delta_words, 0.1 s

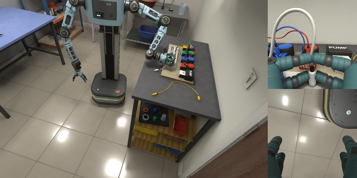R -491 1163 1215, 0 100 0, 100 0 -4, 112, tips 19 -66 131, 19 66 131, -19 66 131, -19 -66 131. L 406 670 1002, 98 3 -20, -20 1 -98, 0, tips 19 5 107, 19 -6 106, -19 -11 107, -19 11 108. Base. Camera 1612, 7 72 69, 100 -9 0

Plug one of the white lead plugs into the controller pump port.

R right 0 tipaway 0t500500500i500500500m500500500r500500500 L down 10 tipaway 0t500490492i500515487m500518485r500482485 B500500500
